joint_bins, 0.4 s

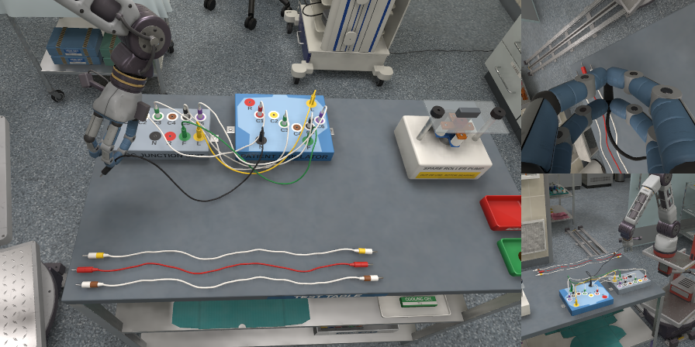R joints 0 20 119 -19 73 -37, 612 -78 158, -50 -32 -80, 51 64 -57, 0, tips 18 -6 146, 18 5 146, -18 9 147, -18 -8 147. Torso joints 417. Base. Camera 705 -570 767, 25 49 -84, 93 -35 8

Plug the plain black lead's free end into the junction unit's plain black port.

108 111 132 123 112 188 0 128 128 128 128 128 128 128 128 128 128 128 128 128 128 128 128
